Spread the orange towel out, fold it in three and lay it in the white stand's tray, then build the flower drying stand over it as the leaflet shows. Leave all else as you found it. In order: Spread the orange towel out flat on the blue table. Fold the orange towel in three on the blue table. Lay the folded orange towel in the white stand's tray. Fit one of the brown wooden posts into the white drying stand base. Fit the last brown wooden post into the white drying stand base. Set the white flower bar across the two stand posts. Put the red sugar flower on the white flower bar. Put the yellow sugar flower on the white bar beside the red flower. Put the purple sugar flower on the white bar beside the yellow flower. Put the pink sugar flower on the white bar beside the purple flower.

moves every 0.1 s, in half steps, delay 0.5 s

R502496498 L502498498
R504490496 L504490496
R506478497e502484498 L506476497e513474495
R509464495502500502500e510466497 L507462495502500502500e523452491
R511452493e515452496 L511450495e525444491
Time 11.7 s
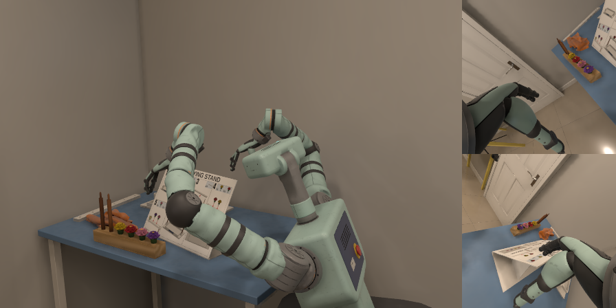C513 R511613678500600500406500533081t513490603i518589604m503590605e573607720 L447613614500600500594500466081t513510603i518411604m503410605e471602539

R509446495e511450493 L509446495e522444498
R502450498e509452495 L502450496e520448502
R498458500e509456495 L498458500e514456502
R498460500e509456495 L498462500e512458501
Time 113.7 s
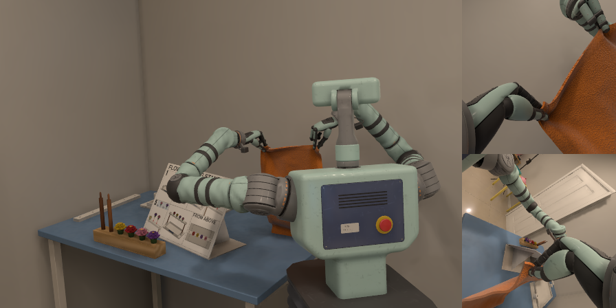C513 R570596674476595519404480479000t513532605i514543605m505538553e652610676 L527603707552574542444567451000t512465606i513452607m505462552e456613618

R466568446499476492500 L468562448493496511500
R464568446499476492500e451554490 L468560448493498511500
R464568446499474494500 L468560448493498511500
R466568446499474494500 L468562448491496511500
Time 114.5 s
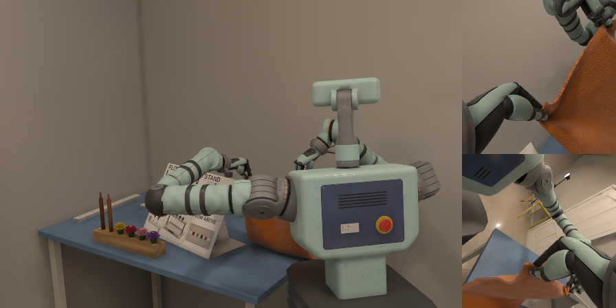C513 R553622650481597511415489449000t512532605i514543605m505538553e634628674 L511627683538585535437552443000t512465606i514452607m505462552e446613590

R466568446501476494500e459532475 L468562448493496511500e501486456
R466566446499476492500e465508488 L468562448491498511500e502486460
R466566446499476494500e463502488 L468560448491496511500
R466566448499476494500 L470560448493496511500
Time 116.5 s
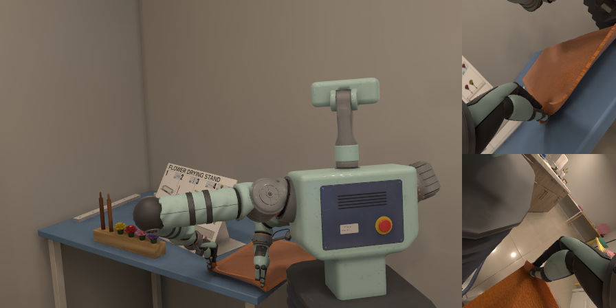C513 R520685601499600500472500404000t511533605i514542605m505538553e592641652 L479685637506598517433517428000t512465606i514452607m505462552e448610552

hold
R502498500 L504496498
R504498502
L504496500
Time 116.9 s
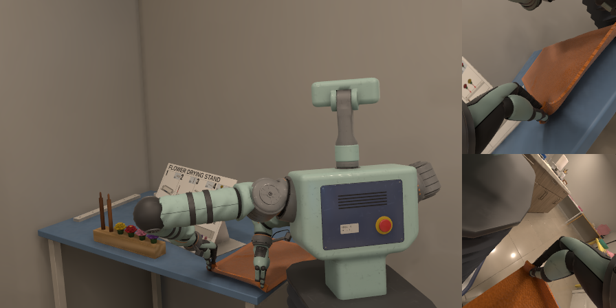C513 R520685601499600500472500404000t511533605i514542605m505538553e591641652 L479685637506598516433516428000t512465606i514452607m505462552e448610552

hold
R502498498 L502498498
hold
Li505527488
Rt503515494i502487494m500500502 Lt502483493i503519492m500501502
Rt502500498i500503499m500500505 Lt501500498i500501498m500501503
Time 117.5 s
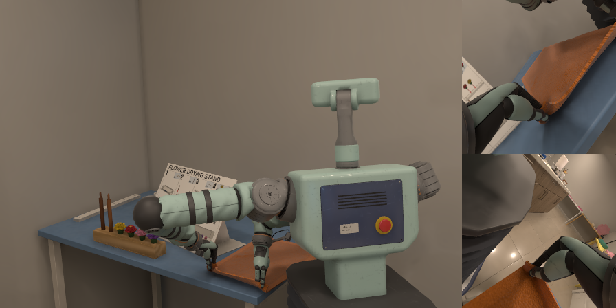C513 R520685602499600500472500404000t511533605i514542605m505538553e592641652 L480685637506598516433516428000t512465606i514453607m505462552e448609552

Rt502490499i498514500m500498507 Lt500513499i499489499m500501507
Rt501488500i496517500m500499507 Lt500513498i498487499m500499506
Rt502487500i496515499m500499506 Lt500514499i498488499m500500507
Rt500494500i498506500m500500502 Lt500506500i499495500m500501504
Rm500500502 Lt500502500i500499500m500501503
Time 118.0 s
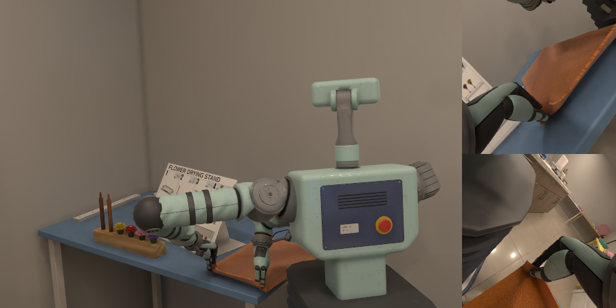C513 R520685602499600500472500404000t512532605i517543605m505538554e592641652 L480685637506598516433516428000t513466606i514453606m505463554e448610552

Rt500501500 Li500501500
R500494496i500499500 L499494492
R499488494e490482503 L494490485
R497480490e485466508 L487484476502500500500i500501500
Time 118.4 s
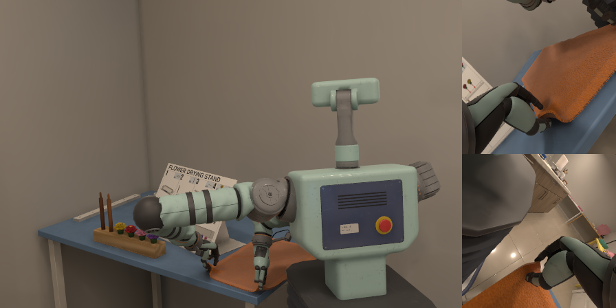C513 R520685602499600500472500404015t513520604i512559605m505536562e592641652 L480685637506598516433516428015t512480604i512441605m505463561e448609552

R497470492e485458510 L483478470
R500458496e488450517 L487462474
R506452505e494444521 L495448487500502500500
R512456519500502500500e505450525 L506450505500508502500
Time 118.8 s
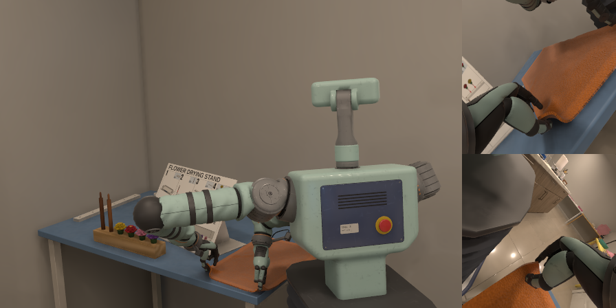C513 R520684601499600500472500404014t513521604i512559605m505536563e591639653 L479684636506598516433516428014t513479604i513442605m505463562e448609550

R515466532500506500500e517476524 L514462520500516504500
R515484544502510502500 L520482532502526504500
R515500550502510502500 L522500539504532504500
R514506552502510500500 L524504541503534506500
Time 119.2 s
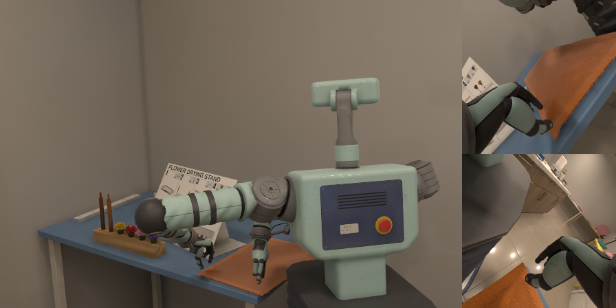C513 R519676601499600500472500404014t513521604i512558605m505536563e589628657 L476677631506598517432517428014t513479604i513442605m505463562e451607543

R514506552502512500500 L524506539503534508500
R516504552504512500500 L524506539503534506500
R518504552504512500500 L528504541503530506500
R526504555502510500500 L535500548
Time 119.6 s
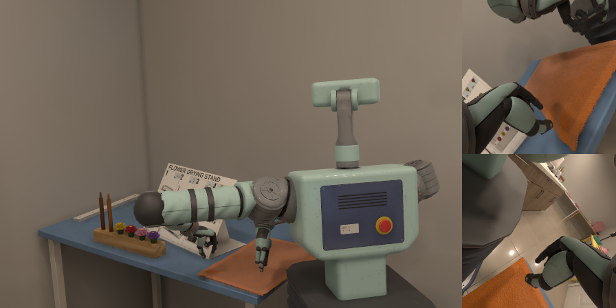C513 R522673610498600501466500406014t513521604i512558605m505536563e594625663 L479673637506598517420515442014t513479604i513442605m505463562e448605552

R535500560500508500500 L542498553502498502500
R543496565500508498500 L550494558504482502500
R549494566500506498500 L556492561504470500500
R553494566500506498500 L558490561504464498500
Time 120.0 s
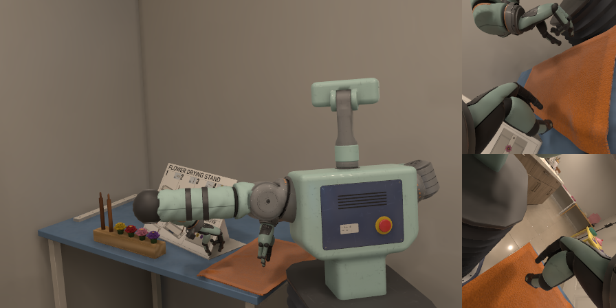C513 R525674622498600504458502409014t513521604i512558605m505536563e602625667 L484675647505598518407511464014t513479604i513442605m505463562e445611566

R553496568500506496500 L558490561504464498500
R553494568500506496500 L558490561504464498500
R551494568500506496500 L558488561504462498500
R553494568500506496500 L557488563504462498500
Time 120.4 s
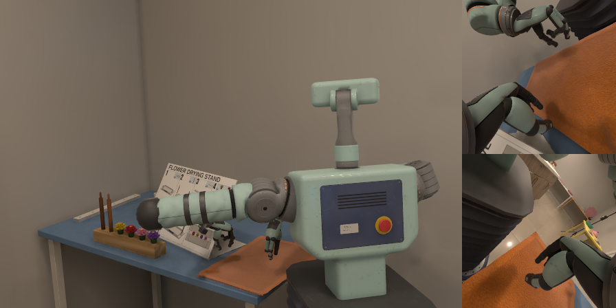C513 R534674637498600504452502412014t513521604i512558605m505536563e614625672 L494675660502598519412510454014t513479604i513442605m505463562e445618577

R553496568500506498500 L557492565504464500500
R553500566500504498500 L557498569500464502500
R553506564498504500500 L556502575498464504500
R553510562498506502500 L553510582493466507500
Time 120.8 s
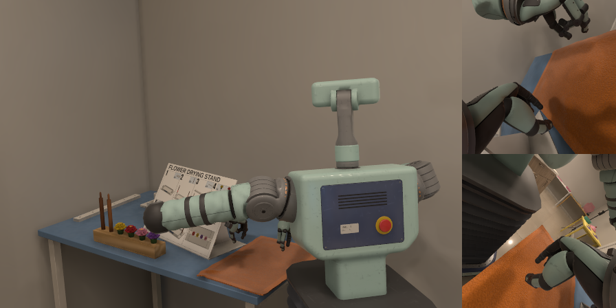C513 R545674653501600503448503415014t513521604i512558605m505536563e627624675 L506674674497598521428512432014t513479604i513442605m505463562e448627591

R554514558498506502500 L551516584491466511500
R547522550498504502500 L544520573491472511500
R538528538498504502500 L536526558493478507500
R524534523 L520534534496486504500
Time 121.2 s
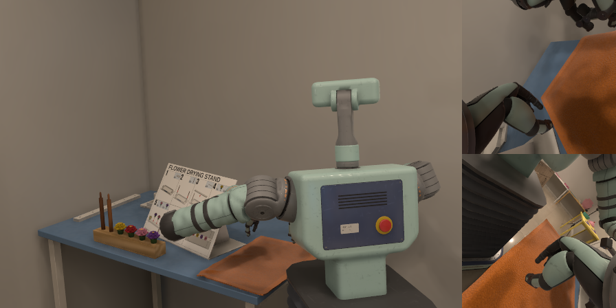C513 R557674668502600502445503417014t513521604i512558605m505536563e638623676 L518674690490598519448511415014t513479604i513442605m505463562e459639609

R509536509 L507540513500492502500
R500528500 L500532502
R500518498 L498520498500500500500
R500508498
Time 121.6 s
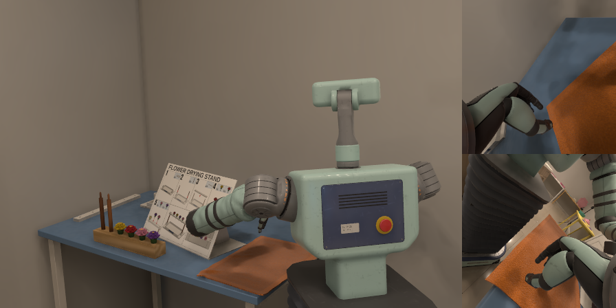C513 R567680680500600500442500419014t513521604i512558605m505536563e645626674 L527679706481598508467501406014t513479604i513442605m505463562e476643628

L500500496
hold
L500498498
hold
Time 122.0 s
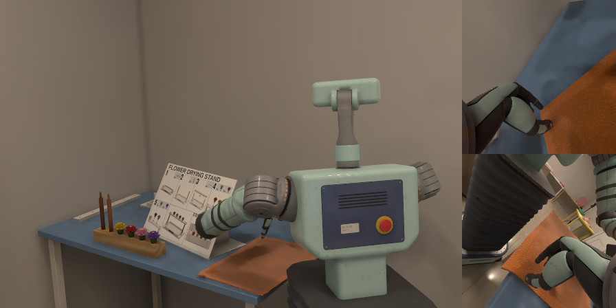C513 R568687681500600500441500419014t513521604i512558605m505536563e645630673 L528687709479598507470500405014t513479604i513442605m505463562e480646629

hold
hold
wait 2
R498496496
L500496498
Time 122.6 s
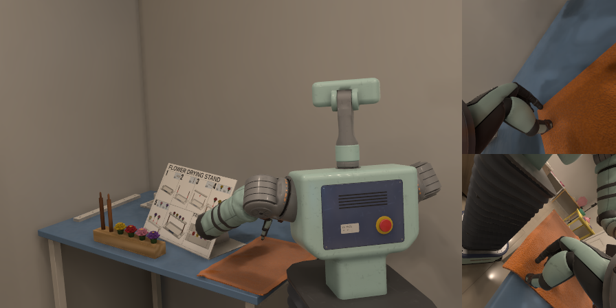C513 R568687681500600500441500419014t513521604i512558605m505536563e645631673 L528687708479598507470500405014t513479604i513442605m505463562e480647629

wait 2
R500498498 L498498498
R498500498500502500500 L494500497
R498502496 L494504497
R500504496 L496508500
R502504498 L498510500
L498510498
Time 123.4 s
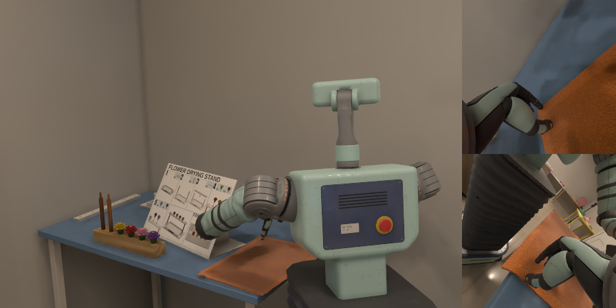C513 R568687681500600500441500419014t513521604i512558605m505536563e645631673 L528687708479598507470500405014t513479604i513442605m505463562e479647628

Rt500505499i501495499m500500499 L498508498
Rt501508498i502491498m500500497 L498506498
R498500500 Lt501495499i501505499m500500499
R500500500m500500497 Lt501492498i501508498m500500497
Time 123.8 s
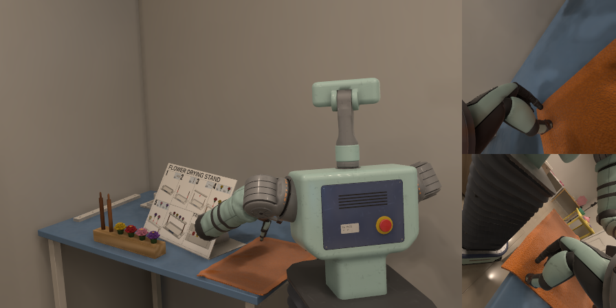C513 R568688681500600500441500419014t513521604i512558605m505536563e645631673 L527688709479598507470501405014t512480604i513443605m505463562e479647628

R500500498t500501500i499500500m500500497 L498504498
R500500498t499498501i499502501 Lt501494499m500500497
Rt500503500i500497500m500500498 Lt501491498i501508498m500500497
R500500498t501511497i502490497m500500498 L500504498t502486496i502513496
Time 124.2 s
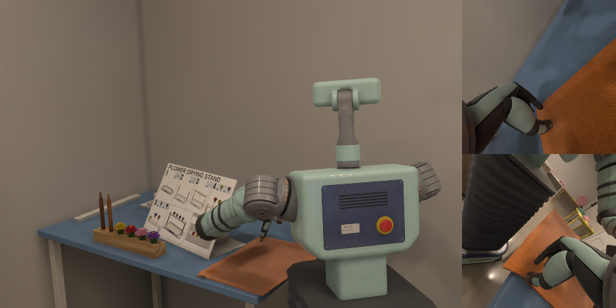C513 R568689681500600500441500419005t513527603i514552604m506536560e644632673 L527688708479598507470501405014t512479604i512443605m505463562e479647628

Rt501516495i502485495m500500498 Lt502486496m500500497
R502502500t501515495i502486495m500500498 Lt502488496i502511496
Rm500500498 Lt502488496m500500497
Rt501513495i502488495 L498504500t502487496i502512496
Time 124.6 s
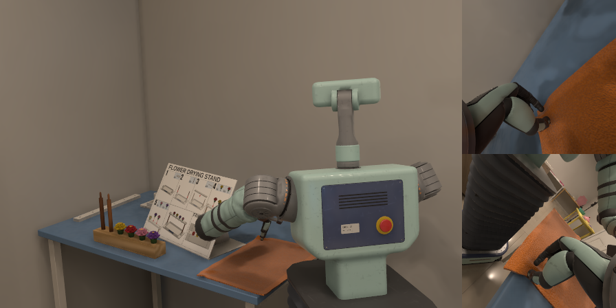C513 R568689681500600500441500419004t513527603i513551604m506536557e644632673 L527689708479598507470500405003t512472603i513450603m505463559e479647628

Rm500501498 Lm500500498
Rt501513495i502487495 Lt502486495i502513495m500499498
hold
Rt501514495m500501499 Lt502485494i502514494
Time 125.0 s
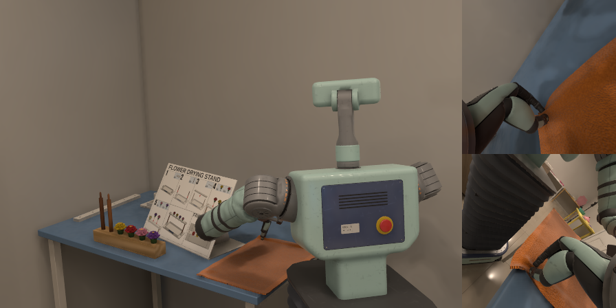C513 R568689681500600500441500419000t513533602i514546603m506536555e644632673 L527689708479598507470501405000t512468602i514453603m506463555e479647628

Ri503486494
R500498498 L498502498
R497490494t501515494i502485494 L495492493500500498500
R493474487502500498500 L491476487502500498500
R490454481504500498500i496488495 L488458481504500498500
R487444474504498498500t503513495i495492496 L487446476504500496500i503514494
R483442472504500496500 L485444472507502495500
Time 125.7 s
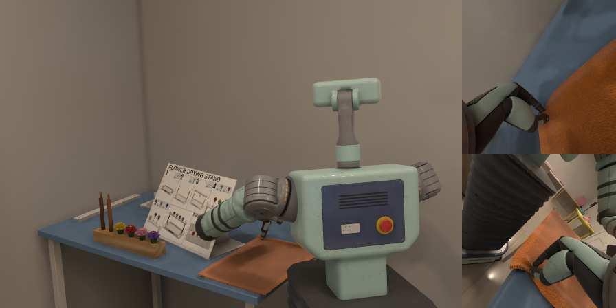C513 R568689681500600500441500419000t514533603i516546604m506538553e644632673 L527689708479598507470501405000t512468603i514454603m506462553e479647628

R477448469507500495500t502490505i495509504m499499510 L480450468509502495500t502484494
R485472476t503493505i497506504 L485470476t501484494
R495492489502500500500
Rt505498503i499501502m500500503 Li498515493
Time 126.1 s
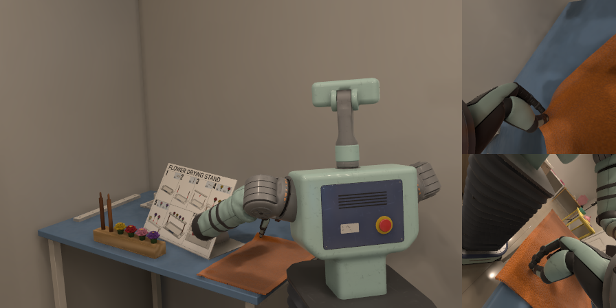C513 R566682678501600502441502419000t511542600i519537601m506538553e645627674 L525683706481598509470503405000t512468603i514454604m506462553e474645625

Rt506501500i500498499m500500499 L502498500500500500500
Rt506500500i501499500m501500497
Rt505497501i500502501
Rm500500499
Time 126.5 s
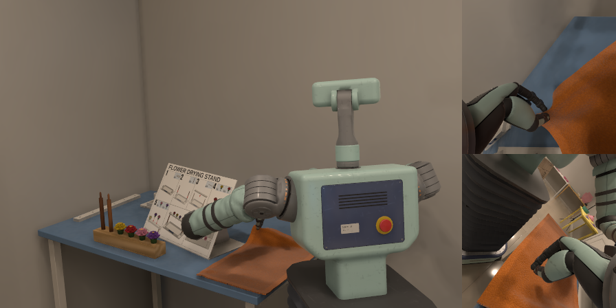C513 R562674673504600506441507419000t507539602i515541604m505537561e643622676 L522675701484598514469508405000t515468603i519454604m506462553e469643621

Ri500503501m500500501
Rt505501500i501499500
Rt504501500i501500500m500499500
R504498502498500502500t504494501i501506502m500499500
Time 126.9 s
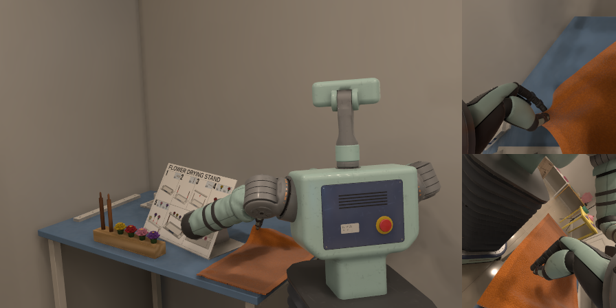C513 R562674673503600506441507419000t507539603i515538604m505537560e643623676 L522675701484598514469508405000t514468603i518454604m506462553e469643621

R505502507496498504500t503483502i499516503m500500501
R511506513494496503500t502479501i499524503m500500502
R514508518491494505500t502481500i499519501
R516508520489494507500t501489500i498514500
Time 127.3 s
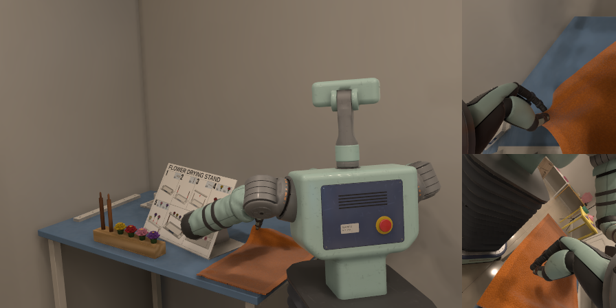C513 R562674673503600506441507419000t508540602i516539604m505537561e643623676 L522675701484598514469508405000t514468603i518454604m506462553e469643621

R516510522489494507500i498507498
R514512522489494507500t502499501i499502498
R514512520489496507500
R514516518493496505500i499498499
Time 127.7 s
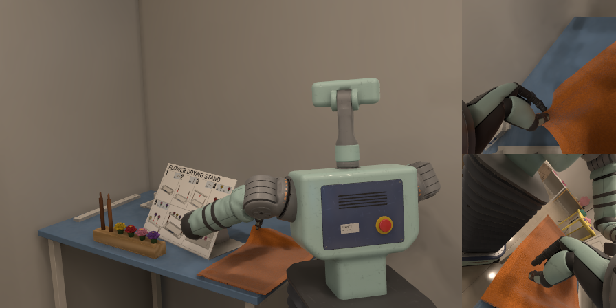C513 R564676676500600501443501418013t510522604i515557608m505536562e644625675 L522675701484598514469508405000t514468603i518454604m506462553e469643621

R512522515496498502500t501501500
R511526513
R509526511500500500500
R507520509
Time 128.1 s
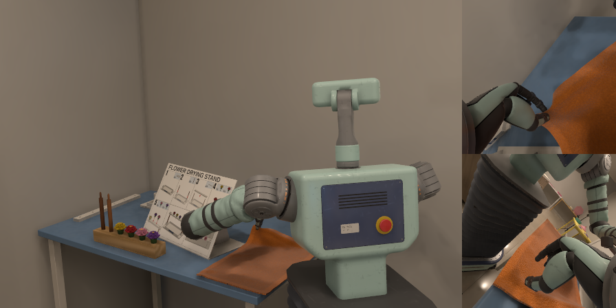C513 R567679681495600492447490416020t512517604i514562606m505536562e644628674 L522675701484598514469508405000t514468603i518454604m506462553e469643621

R506512505
R502504500
hold
hold
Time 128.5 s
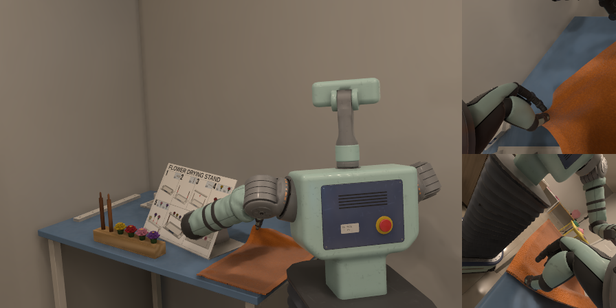C513 R569685684494599489448488415019t512518604i513561606m505536562e642632673 L522675701484598514469508405000t514468603i518454604m506462553e469643621

hold
hold
R502498498
R502504498
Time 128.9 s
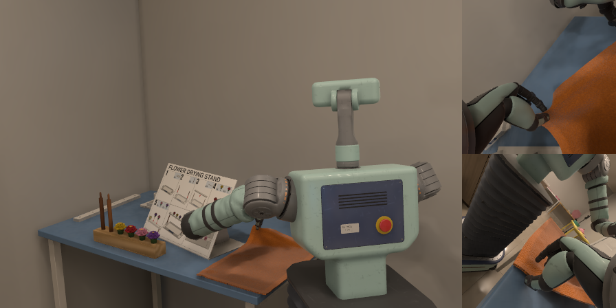C513 R569687685494599490448488415019t512518604i513561606m505536562e642633673 L522675701484598514469508405000t514468603i518454604m506462553e469643621

R502510498
R502508498
hold
R500502498
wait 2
R500502496t500502501i500496500
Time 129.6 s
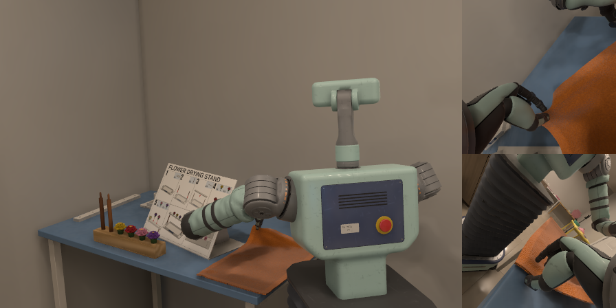C513 R570689685494599489448488415018t513518604i513561606m505536562e641634672 L522675701484598514469508405000t514468603i518454604m506462553e469643621

R501502494t500504501i500494500
R499502494t500504500
R497502492t500506500i500494500
R497504490t500507500i500494500
R497502490t500506500i500494500
R497502490t500507500i501493500 L500496498
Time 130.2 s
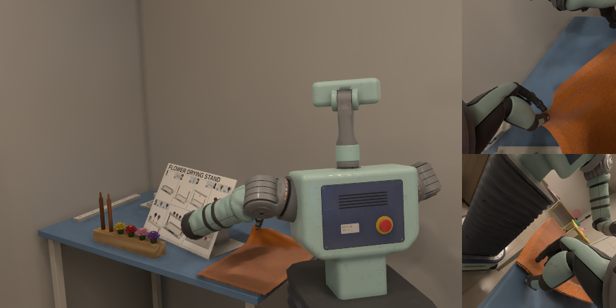C513 R570688685494599490448488415017t513518605i513558606m505536562e641634672 L522675701484598514469508405000t514468603i518454604m506462553e469643621

R497502492t500508499i501493499
R497502492t500508499i501493499
R497502492t500507499i501494499
R499502492t500506500
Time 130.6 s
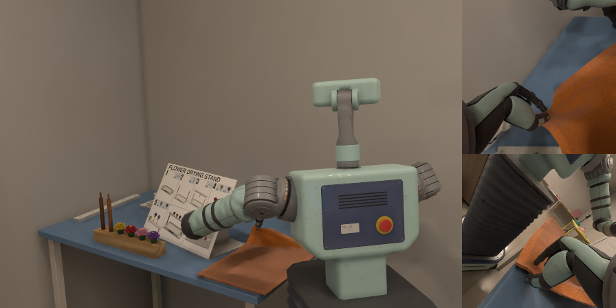C513 R569688684494599490448489415010t512521605i513552606m505536562e641634672 L522675701484598514469508405000t514468603i518454604m506462553e469643621

Rt500505500i500496500
R500504496t500506499i500496499
R500504496t500508499
Rt500506499i500498499
